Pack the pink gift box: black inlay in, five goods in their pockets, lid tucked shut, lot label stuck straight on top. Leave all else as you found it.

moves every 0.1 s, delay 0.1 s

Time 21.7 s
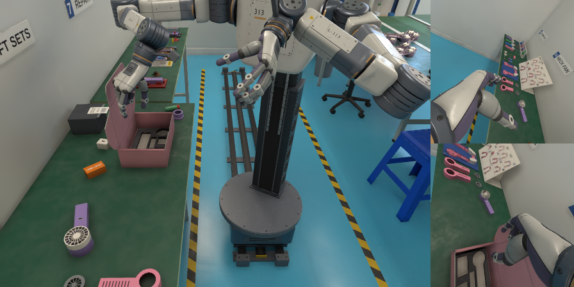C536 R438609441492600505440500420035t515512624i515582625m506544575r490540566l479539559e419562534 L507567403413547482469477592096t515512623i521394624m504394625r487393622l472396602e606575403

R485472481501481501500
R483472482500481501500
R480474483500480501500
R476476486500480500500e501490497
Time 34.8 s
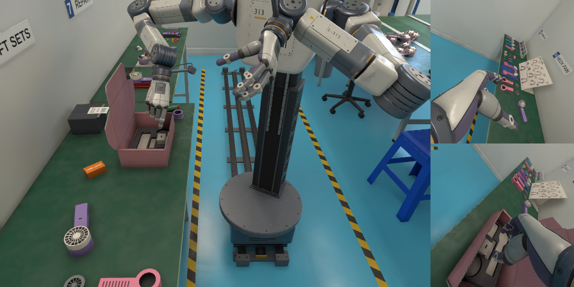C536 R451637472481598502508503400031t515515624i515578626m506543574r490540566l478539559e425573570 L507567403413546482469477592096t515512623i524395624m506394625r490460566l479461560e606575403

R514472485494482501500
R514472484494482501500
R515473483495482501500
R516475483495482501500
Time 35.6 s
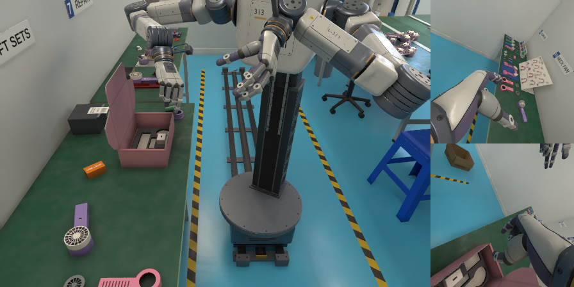C536 R464616458484596476557490418031t515515624i515578626m506543574r490540566l478539559e423573563 L507567403413547482468477592096t515512623i524395624m506394625r490460566l479461560e606575403

R514488484496486501500
R511493488497490501500
R506497494498495500500
hold
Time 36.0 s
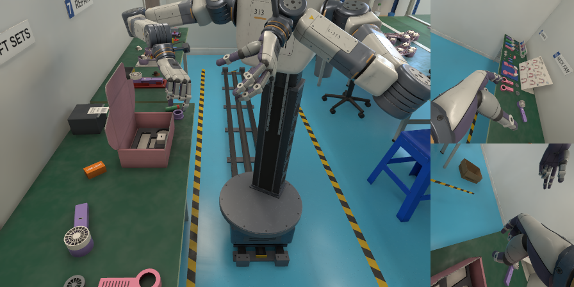C536 R469611452487594469570486430031t515515624i515578626m506543574r490540566l478539559e422576555 L507567403413547482468477592096t515512623i524395624m506394625r490460566l479461560e606575403

hold
hold
hold
B500500499
B500500494
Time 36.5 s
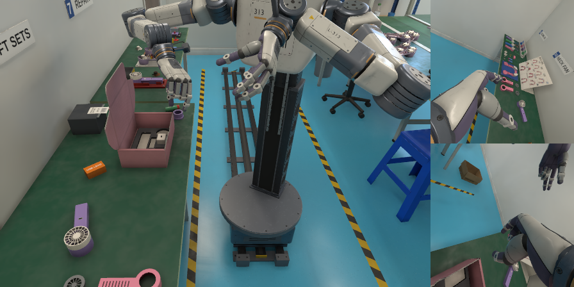C536 R470611451488594468571485431031t515515624i515578626m506543574r490540566l478539559e422577555 L507567403413547482469477592096t515512623i524395624m506394625r490460566l479461560e606575403

B500500487
B500500480
B500500473
B500500467
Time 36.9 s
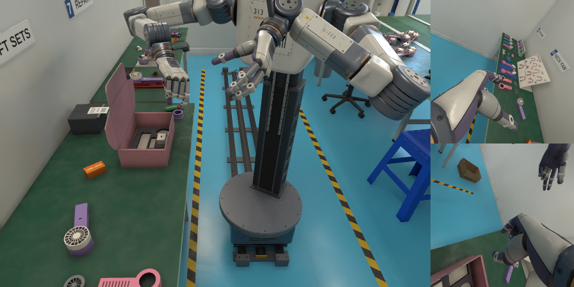C536 R468611455487594469568486428031t515515624i515578626m506543574r490540566l478539559e423577560 L503567405413546485472477593096t515512623i524395624m506394625r490460566l479461560e602575401

B500500460
B500500454
B500500448
B500500443
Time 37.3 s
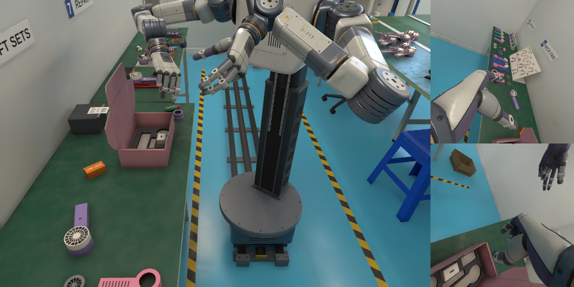C536 R460611466484594470560486421031t515515624i515578626m506543574r490540566l478539559e427577576 L489567413412547495483477596096t515512623i524395624m506394625r490460566l479461560e586575397

B500500438
B500500433
B500500429
R500500500 B500500426
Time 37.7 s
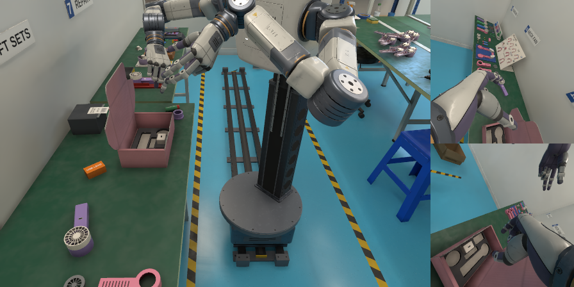C536 R450611486478594474544485411031t515515624i515578626m506543574r490540566l478539559e438577600 L468567428412547512501477597096t515512623i524395624m506394625r490460566l479461560e562575395

B500500423
B500500420
B500500418
B500500416
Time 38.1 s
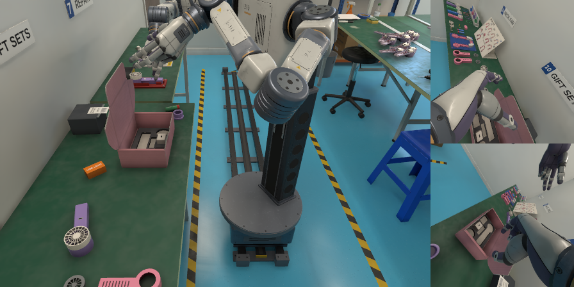C536 R443611512473594479523485404031t515515624i515578626m506543574r490540566l478539559e457577626 L448567452417547531523477595096t515512623i524395624m506394625r490460566l479461560e531575398

B500500415
B500500415
B500500415
B500500415
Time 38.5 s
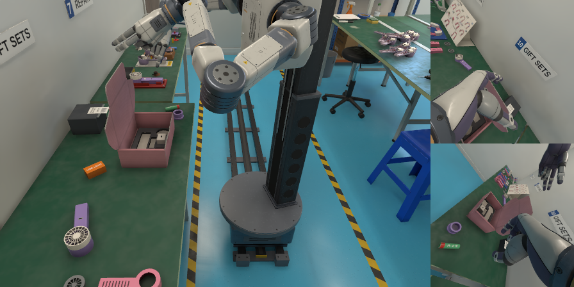C536 R442611543469594487498485401031t515515624i515578626m506543574r490540566l478539559e485577649 L432567483428547551546477586096t515512623i524395624m506394625r490460566l479461560e499575410

B500500417
B500500419
B500500421
B500500423
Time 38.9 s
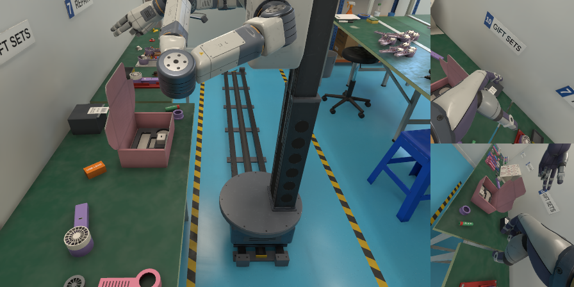C536 R448611569467594494476485404031t515515624i515578626m506543574r490540566l478539559e517577664 L425567513441547566564477574096t515512623i524395624m506394625r490460566l479461560e472575429

B500500427
B500500432
B500500436
B500500442
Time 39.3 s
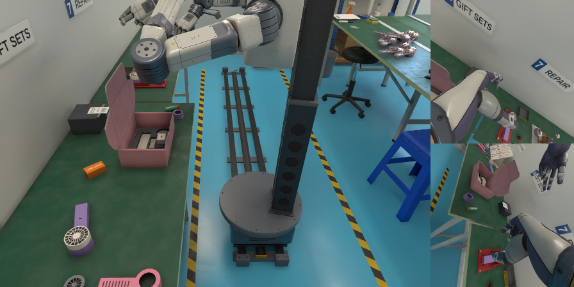C536 R460611593466594502455485412031t515515624i515578626m506543574r490540566l478539559e549577670 L425567544457547577579477557096t515512623i524395624m506394625r490460566l479461560e452575452

B500500446
B500500452
B500500458
B500500464
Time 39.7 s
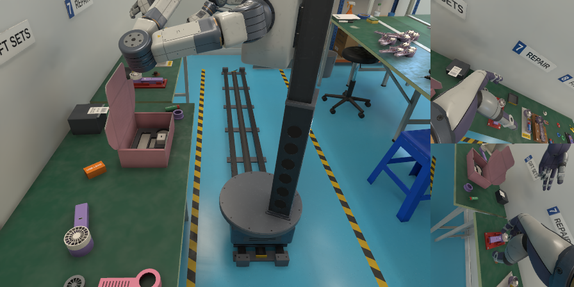C536 R474611611467594508439485422031t515515624i515578626m506543574r490540566l478539559e572577671 L430567569473547584588477541096t515512623i524395624m506394625r490460566l479461560e441575471

B500500470
B500500477
B500500484
B500500491
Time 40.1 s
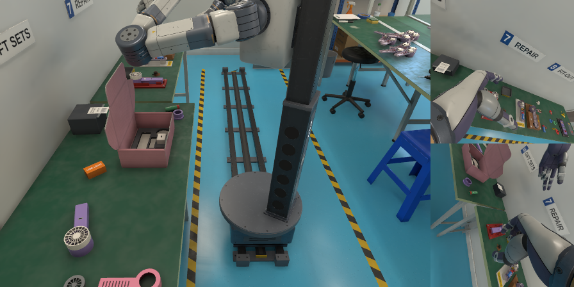C536 R482611619468594511432485428031t515515624i515578626m506543574r490540566l478539559e585577669 L435567581481547586591477533096t515512623i524395624m506394625r490460566l479461560e436575482

hold
hold
L495498488498502501500t500497501i500504501m500504500
L491497475495505502500t500488501i500515501m500512500
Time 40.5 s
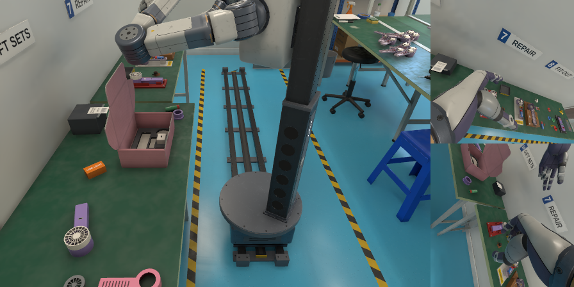C536 R484611620468594512431485429031t515515624i515578626m506543574r490540566l478539559e587577669 L436567583482547587592477532096t515512623i524395624m506394625r490460566l479461560e435575484

L486495460492509502500m500512500
L483494450490511503500t500488500i500510500m500512500e513489433
L482494444489511504500t500489501m500505500r500500499l500500499e520486427
L484495444489511504500t500496500m500504500r500500501l501500500e527485430
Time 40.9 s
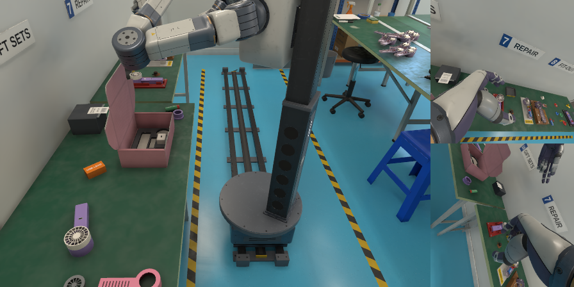C536 R484611620468594512431485429031t515515624i515578626m506543574r490540566l478539559e587577669 L431565569490555583596483524077t515500624i524409625m506406625r490460566l479461560e438573465

L486497444489511504500e535484431
L487499445489511504500r500500501
L489501444489510504500
L490502443489510504500
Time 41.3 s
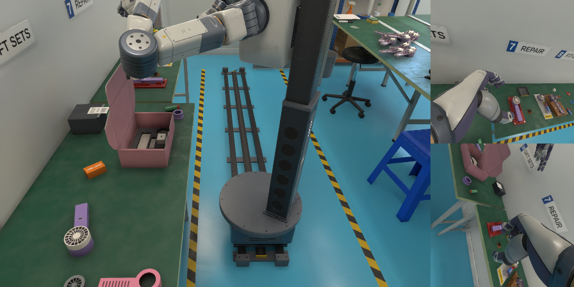C536 R484611620468594512431485429031t515515624i515578626m506543574r490540566l478539559e587576669 L425564545498567574599491510071t515496624i524410626m506410625r490460567l479461560e451566437

L491504443489510504500
L492506443489509504500
L494508444489509504500
L495509445489509505500e554477473
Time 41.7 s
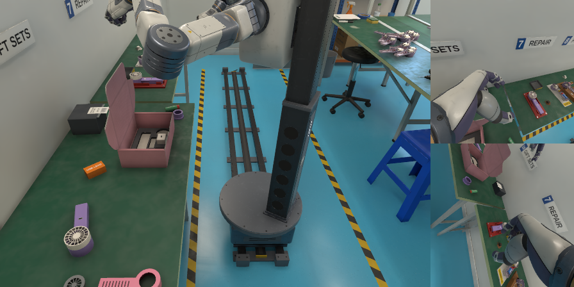C536 R484611620468594512431485429031t515515624i515578626m506543574r490540566l478539559e587577669 L421566521504578563600497497071t515496624i524410626m506410625r490460567l479461560e473557417

L495511444489509505500e551480480
L496512444490509504500
L497515445490508504500
L498516446490507504500
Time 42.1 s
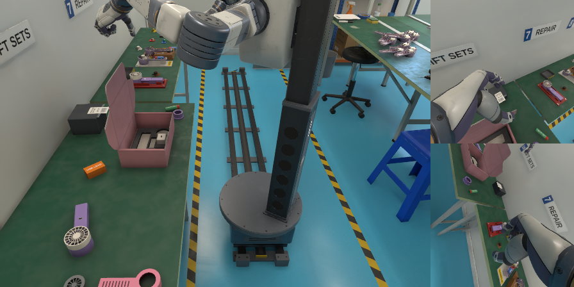C536 R484611620468594512431485429031t515515624i515578626m506543574r490540566l478539559e587577669 L420571498506586550599502485071t515496624i524410626m506410625r490460567l479461560e494547408

L499518446489507504500
L499519446489508504500
L499520446489508505500
L499521448490507504500
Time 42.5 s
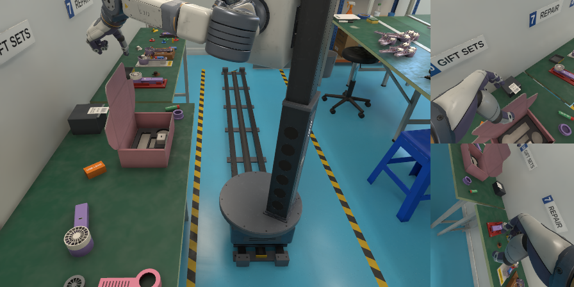C536 R484611620468594512431485429031t515515624i515578626m506543574r490540566l478539559e587577669 L419578475505593537597505474071t515496624i524410626m506410625r490460567l479461560e509544405

L500522448490506504500e518507498
L500524448490506504500
L500525448490506504500
L500526449489506503500
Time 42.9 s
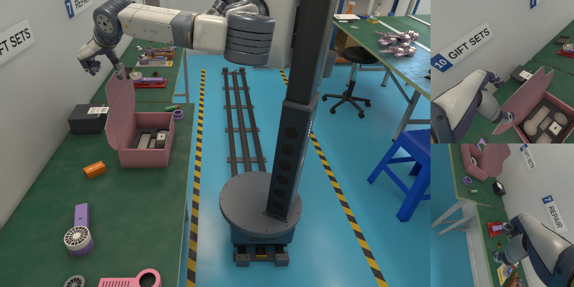C536 R484611620468594512431485429031t515515624i515578626m506543574r490540566l478539559e587577669 L419588453502597524593506465071t515496624i524410626m506410625r490460567l479461560e517547404

L499526450489506503500
L499528450489505503500
L499529450490505504500
L499529451490505503500
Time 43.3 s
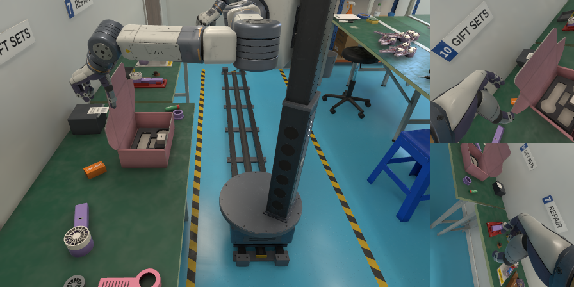C536 R484611620468594512431485429031t515515624i515578626m506543574r490540566l478539559e587577669 L418599431499600509590505457071t515496624i524410626m506410625r490460567l479461560e520549404

L498529451490504503500
L497530452490504503500
L497531452491504503500
L497531453491504503500
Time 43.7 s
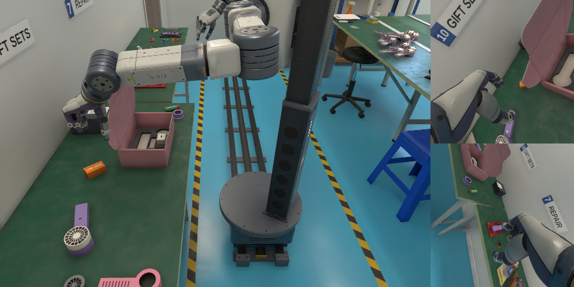C536 R484611620468594512431485429031t515515624i515578626m506543574r490540566l478539559e587577669 L418611410495600496587502451071t515496624i524410626m506410625r490460567l479461560e520554404

L496532453490503502500
L496533453490503502500
L495533453491503502500
L495533454491503502500
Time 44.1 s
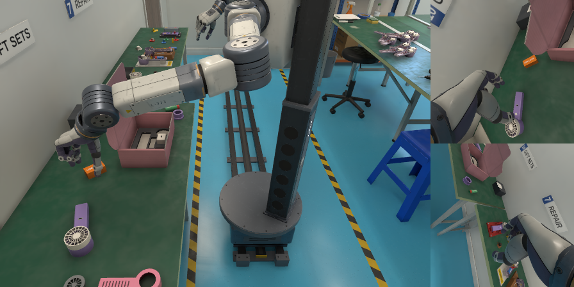C536 R484611620468594512431485429031t515515624i515578626m506543574r490540566l478539559e587577669 L416624390491598484584498446071t515496624i524410626m506410625r490460567l479461560e515560403

L494533455490502502500
L494532457491502502500
L494527464492502502500
L496520474494501501500
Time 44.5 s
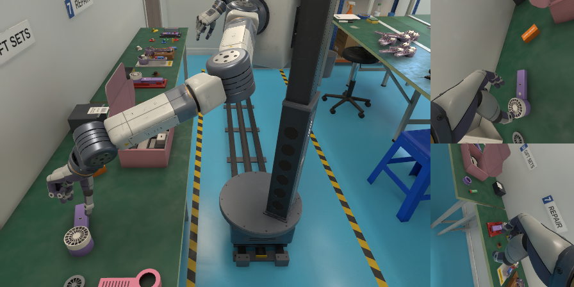C536 R484611620468594512431485429031t515515624i515578626m506543574r490540566l478539559e587577669 L414636374489596474583494444071t515496624i524410626m506410625r490460567l479461560e506567405

L498510486
hold
hold
hold
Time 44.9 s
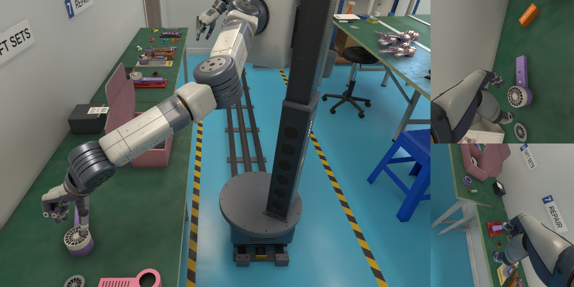C536 R484611620468594512431486429031t515515624i515578626m506543574r490540566l478539559e587577669 L412643364487594468582492443071t515496624i524410626m506410625r490460567l479461560e501571406

hold
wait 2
L499500500
hold
hold
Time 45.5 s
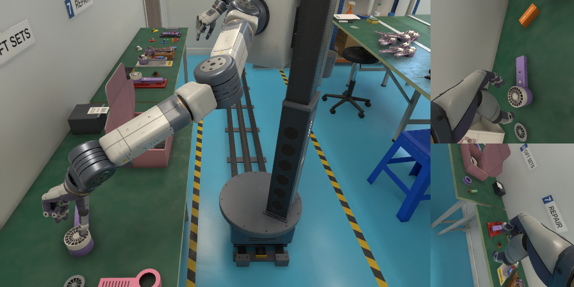C536 R484611620468594512431485429031t515515624i515578626m506543574r490540566l478539559e587577669 L412643364487594467582492443071t515496624i524410626m506410625r490460567l479461560e501571406

hold
L500509500
L500518501
L500523501
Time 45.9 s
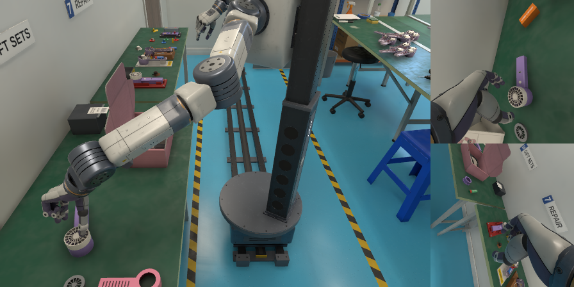C536 R484611620468594512431485429031t515515624i515578626m506543574r490540566l478539559e587577669 L412644364487594468582492443071t515496624i524410626m506410625r490460567l479461560e500571406

L500523500
L500520500
L500516500
L500509500
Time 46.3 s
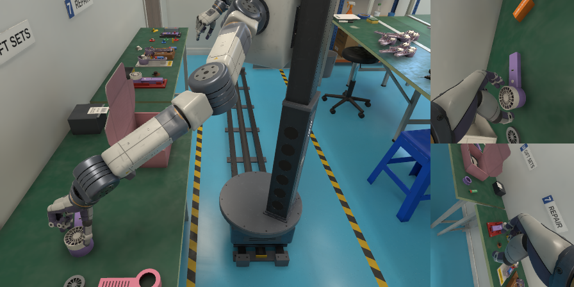C536 R484611620468594512431486429031t515515624i515578626m506543574r490540566l478539559e587577669 L412654364487594468582492443071t515496624i524410626m506410625r490460567l479461560e498576408

hold
hold
hold
Lt500495500i500504500m500505500
hold
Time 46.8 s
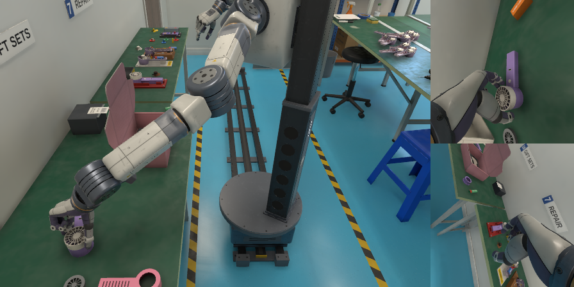C536 R484611620468594512431485429031t515515624i515578626m506543574r490540566l478539559e587577669 L412656364487594468582492443071t515496624i524410626m506410625r490460567l479461560e497578408

Lt500495500i500504500m500505500
Lt500495500i500504500m500505500
Lt500495500i500504500m500505500
Lt500495500i500504500m500505500
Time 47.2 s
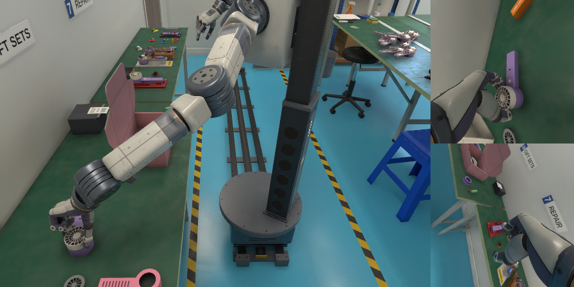C536 R484611620468594512431485429031t515515624i515578626m506543574r490540566l478539559e587577669 L412656364487594468582492443059t515490624i524416626m506417625r490460567l479461560e497578408

Lt500501500i500505500m500505500
Lm501500500
Lt500493500i500502500m500503500r500500499l500500499
Lt500482498i499504499m500505498r500500497l500500498
Lt501476497i499507499m500509498l500500497
